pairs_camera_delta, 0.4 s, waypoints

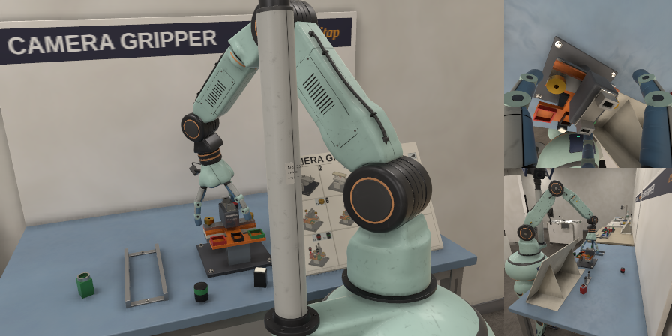R -69 117 1155, 24 91 34, 93 -32 19, 142, tips 0 -80 147, 69 40 147, -70 40 147. Base. Camera 574, -4 -95 -30

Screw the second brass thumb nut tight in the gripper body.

position x=+28 y=-11 z=+21 thumb thumb_x=+0 thumb_y=+0 thumb_z=-1 index index_x=+1 index_y=+0 index_z=+0 middle middle_x=+0 middle_y=+0 middle_z=+0 | base forward=+0 left=+0 turn_left=+0.0
